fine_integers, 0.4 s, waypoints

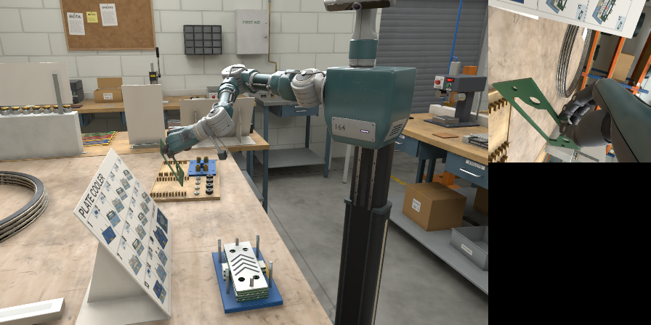R 377 -500 197, -16 -83 -53, 99 -16 -6, 0, tips 15 41 125, 24 54 125, 5 55 125, -10 43 56, -22 42 51. Base. Camera 1009 478 545, -67 -67 -32, -71 71 0
37719,-50027,19672,17482,15362,-10215,0,1505,4075,12461,2425,5444,12538,543,5467,12506,-1046,4262,5589,-2228,4230,5088,0,0,0

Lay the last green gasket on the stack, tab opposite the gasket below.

43062,-42594,19235,12138,16676,-11673,0,1709,5857,11759,2185,4490,12156,599,4605,12045,-1066,4281,5579,-2189,4230,5071,0,1,3
